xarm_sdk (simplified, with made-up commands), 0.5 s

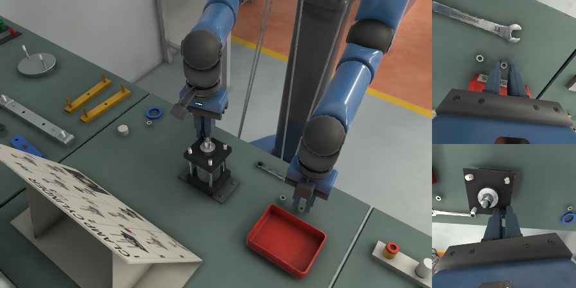R 517 10 986, 0 0 -100, 27 -96 0, 12. L 490 269 887, 0 0 -100, -12 99 0, 18. Base. Camera 977 389 1599, -54 -41 -74, -59 80 -1
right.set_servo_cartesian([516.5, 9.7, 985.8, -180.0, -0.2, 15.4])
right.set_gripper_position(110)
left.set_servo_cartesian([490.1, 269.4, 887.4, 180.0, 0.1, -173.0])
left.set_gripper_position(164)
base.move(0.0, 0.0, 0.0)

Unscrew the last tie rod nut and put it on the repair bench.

right.set_servo_cartesian([517.2, 8.9, 994.2, -179.9, 0.1, 15.7])
right.set_gripper_position(1)
left.set_servo_cartesian([492.7, 259.6, 900.2, 180.0, 0.1, -173.5])
left.set_gripper_position(526)
base.move(-0.2, 0.1, 0.0)
